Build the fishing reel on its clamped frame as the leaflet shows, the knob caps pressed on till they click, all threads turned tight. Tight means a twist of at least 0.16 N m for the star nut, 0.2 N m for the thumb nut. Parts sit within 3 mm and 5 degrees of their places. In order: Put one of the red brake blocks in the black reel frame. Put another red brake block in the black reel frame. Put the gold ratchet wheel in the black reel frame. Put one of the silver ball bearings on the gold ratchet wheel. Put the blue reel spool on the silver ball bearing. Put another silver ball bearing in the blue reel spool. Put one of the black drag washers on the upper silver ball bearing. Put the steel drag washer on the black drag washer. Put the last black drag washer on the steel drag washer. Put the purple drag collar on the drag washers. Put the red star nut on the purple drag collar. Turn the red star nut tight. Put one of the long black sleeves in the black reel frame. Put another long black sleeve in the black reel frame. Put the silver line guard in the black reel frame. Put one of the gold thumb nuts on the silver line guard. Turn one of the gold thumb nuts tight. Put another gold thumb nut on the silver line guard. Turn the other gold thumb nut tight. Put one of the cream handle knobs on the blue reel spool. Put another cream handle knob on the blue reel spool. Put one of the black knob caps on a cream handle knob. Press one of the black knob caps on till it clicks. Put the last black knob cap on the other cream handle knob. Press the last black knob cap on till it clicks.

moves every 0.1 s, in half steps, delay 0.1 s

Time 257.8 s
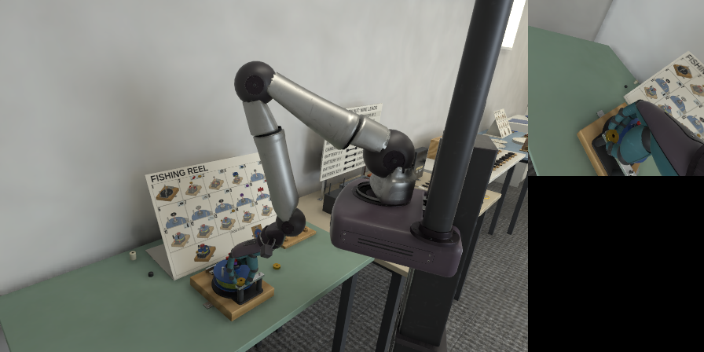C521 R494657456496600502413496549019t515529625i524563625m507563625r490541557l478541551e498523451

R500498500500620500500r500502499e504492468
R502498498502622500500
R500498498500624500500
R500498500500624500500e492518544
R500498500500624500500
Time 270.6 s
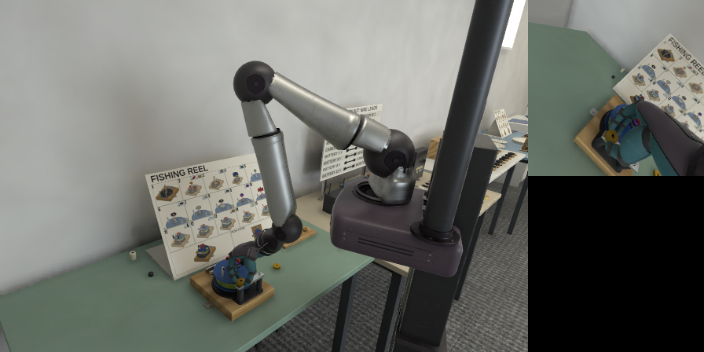C521 R494657456497600503429496570019t516529624i523562625m506562625r490542556l478542551e498523449

R502498500502622500500t499513497m500495498r500502499
R504498500500624500500
R504498502500624500500
R504498502500624498500
R504498502500624498500
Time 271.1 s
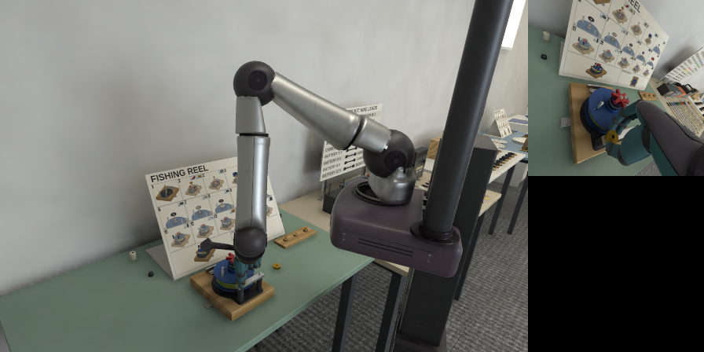C521 R494657456499600505506495600019t515529625i523562625m506562625r490543556l478542551e498523451

R504498502500626498500
R504498502500626498500
R504498502498602498500
R504498502498560500500
R504498502500524500500
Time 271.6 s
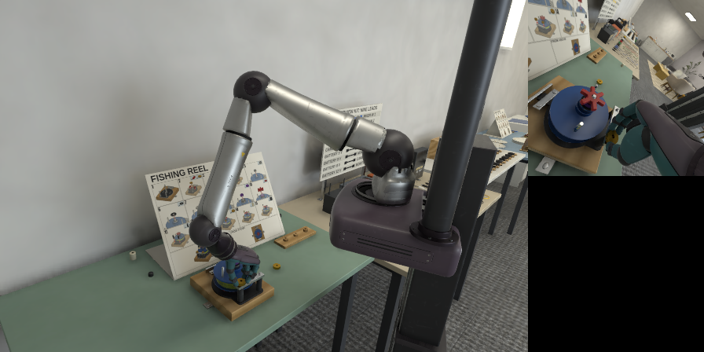C521 R494657456504600503581495559019t514529625i523562625m506562625r490543556l478542551e497530466

hold
hold
hold
Rt501507498i500498499m500497499
R504498502500492500500t501500500i500501500m500499500
R504498502500456500500t500498500i500502500m500502500
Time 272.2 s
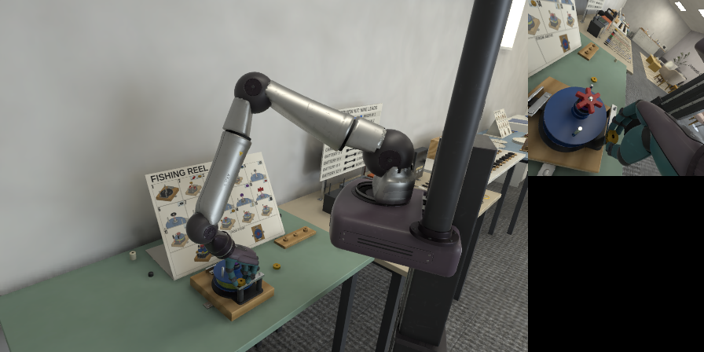C521 R494657456504600503584495555020t515528625i524563625m506562626r490543556l478542551e497530469

R504498502500416500500t500496500i500504500m500504500
R504500500500388500500t499496499i500505500m500508499r500499502l500499501
R504498500500378500500m500506500r500496504l500499503
R502498500500374500500t500499500m500503500r500499505l500499503
R502498500500374502500t500501500r500499503l501499506
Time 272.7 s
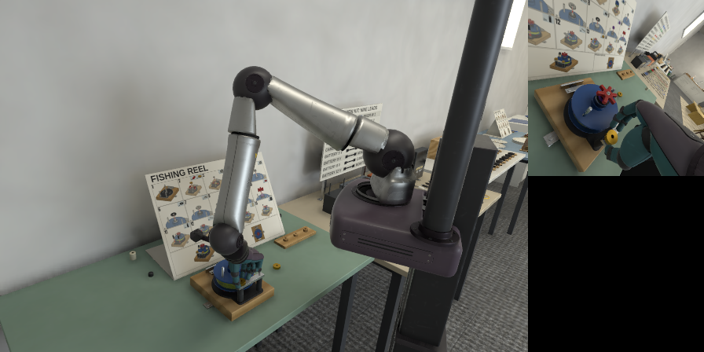C521 R494657456501600504522495597031t514523624i524568625m506570625r490541560l478541554e497525456

R502498500500374502500i500501500r500501504
R504498500500374502500l501499504
R504498500500376500500r500500503
R504498500500378500500r500500502e498508506
R504498500500380500500
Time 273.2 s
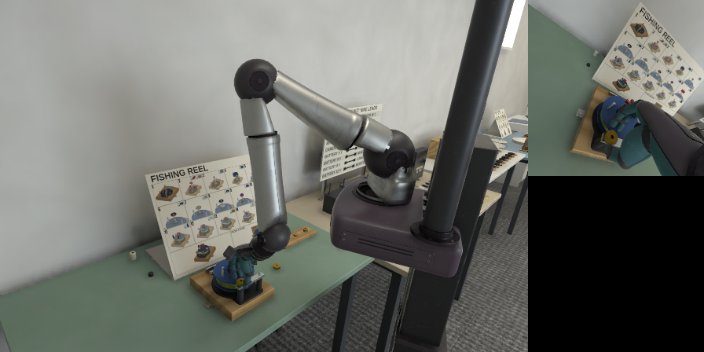C521 R493657456497600504433495574031t515524624i524569625m506570625r490541564l479539559e499522447

R506500500498380500500r500499501
R508500498498380500500r500499501e499510584
R508500498498382502500
R504498500498382502500
R504498500498380502500
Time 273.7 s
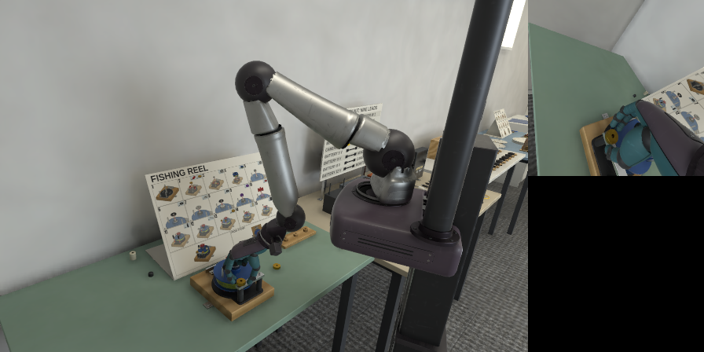C521 R494658455496600501400496502031t515524624i524569625m506570625r490540566l479539559e498523459

R504498502498380500500
R506498504498380500500e516486544
R504500508500378500500
R504500508500376500500e496502490
R504500508500376500500e486512464
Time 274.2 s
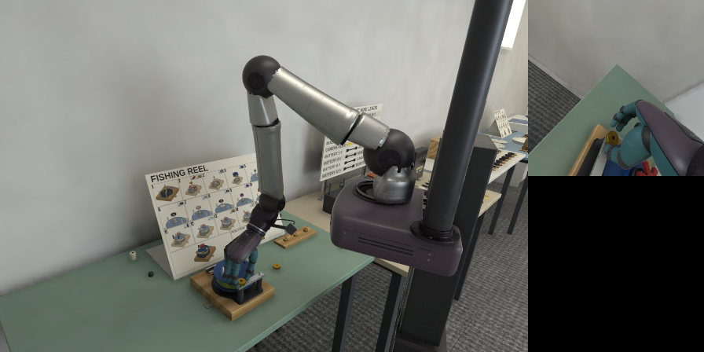C521 R493657455497600496446495416031t515524624i524569625m506570625r490540566l479539559e501521469

R504500506500376498500
R504500506502398498500
R504500504502438498500
R504498504500474498500
hold
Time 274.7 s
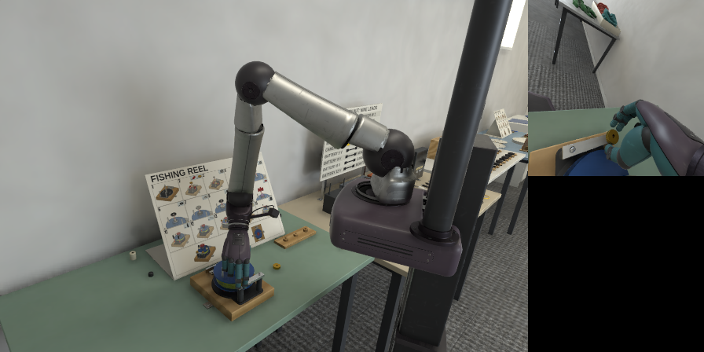C521 R494658456500600496507496400031t515524624i524569625m506570625r490540566l479539559e498524460

R502498502
hold
Rt500504500i500497500m500495500
hold
R502500502t500504500i500497500m500495500
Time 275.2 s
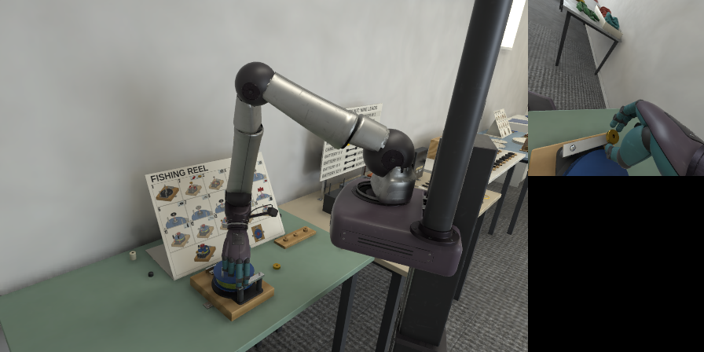C521 R494657456501600495507495400025t515527624i524567625m506566625r490540566l479539559e498524460

Rt500504500i500497500m500495500
Ri500497501m500499500
R502498502500502502500t500499500i500497500
R502500502500524502500i500495500
R502500500500564500500t500503500i500499500m500497499
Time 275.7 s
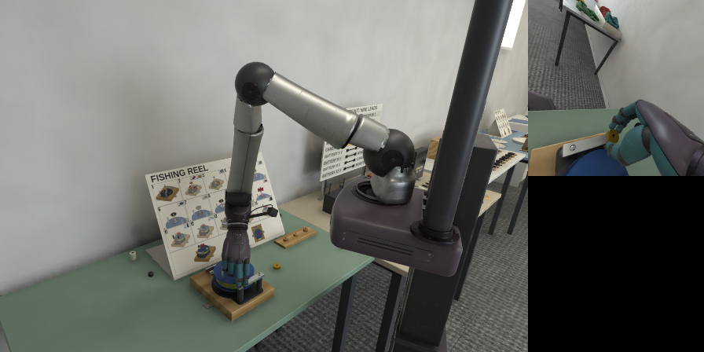C521 R494658456500600495504495400022t515528624i524563626m506565626r490540566l479539559e498524461

R502498500500600500500t501508498i499497499m500495498r500500499l500500499
R504498502500618500500t501510497i499496498m500495498r500500497l500500497
R504498500500622500500t501509498l501500497e517488548
R504498500500620500500t501509498i499495499r500500497
R502498500500618500500t501511498m500495499r500500497l501501498
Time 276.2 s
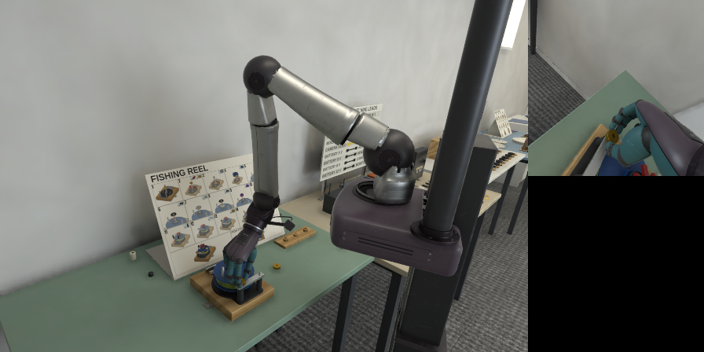C521 R494658455497600496435495424020t514529624i524563625m506563625r490540563l479539556e502521471

R502498500502618502500t502512497i499494499m500494498l500500498e484514466
R502498502502618502500t503513497i499494498r500500497l500500498
R504498502502618500500l500500498
R504498502502606500500r500501497l500501498
R506498502502570500500l500501498
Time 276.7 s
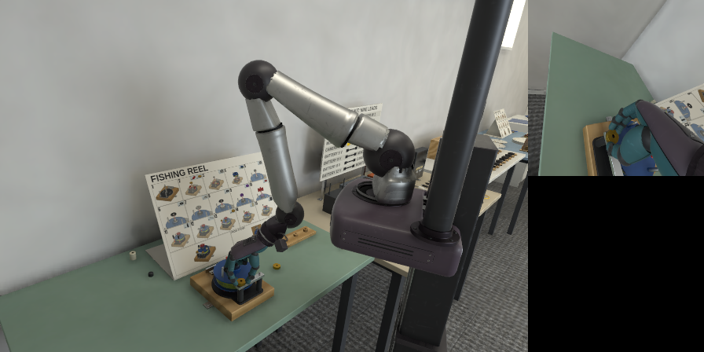C521 R494658455496600499400496504019t514529624i524562625m507564626r490540559l479540553e499523466

Rt503512497
Rt504509498i499496499m499494498r499501499l500501499
Rt504510497i499495498
Rt504511497i499493498m499493497r500501499l500501499
Rt504517495i498490497m500491496r500501500
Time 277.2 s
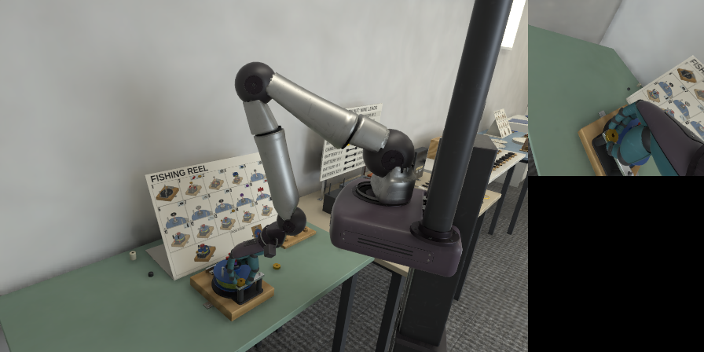C521 R494658456496600501404496526019t514530624i525564625m506563625r490542556l478542551e498524460

R502498502t505527490i497484495m500486494l500500501
R502498502500506500500t506533486i496481493m499483492l500500501
R502498502500518500500
R502498502500532502500r500501499l500500499
R502498502500540502500
R502498502502542500500m501485493
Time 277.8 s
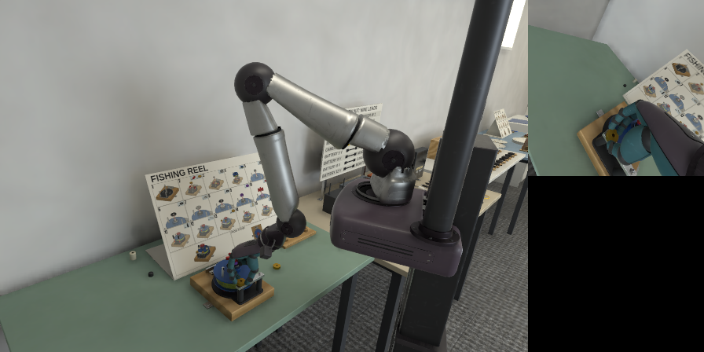C521 R494658455496600501407496537016t514531624i524563625m505562625r490543556l478542551e498524458

R502498504502542500500
R502498504500542500500
R502498504500542500500
R502498502500542500500
R502498502500544500500t509533485
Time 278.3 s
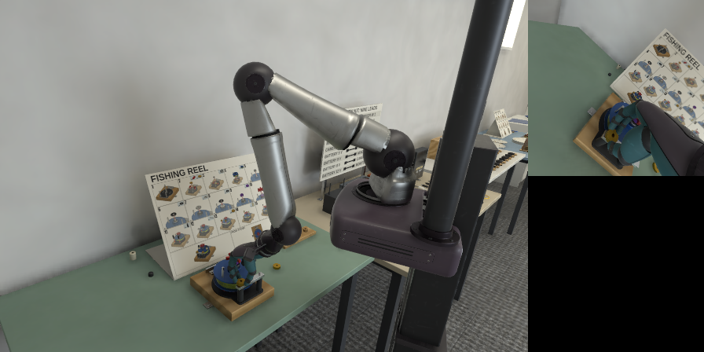C521 R494658455497600503426496567017t512531624i524562625m507562625r490543556l478542551e498524453

R502498502500540500500
R502498504500532500500
R504498504500522500500
R504498504500518500500
R502498502500500500500t512533485m498484492
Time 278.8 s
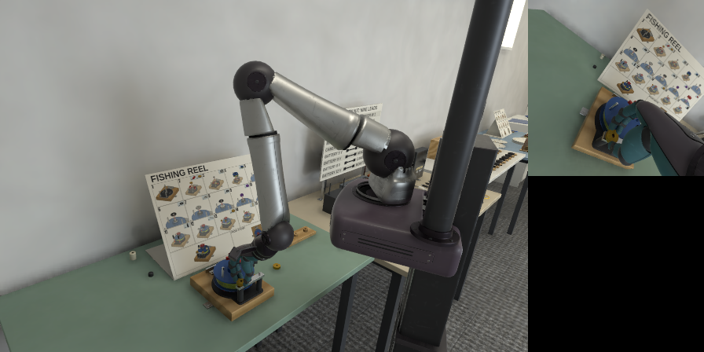C521 R494658455497600503442496581016t511531624i524562625m507563625r490543556l478542551e498523451

hold
hold
hold
hold
R504498502500502500500
R504498504500510500500
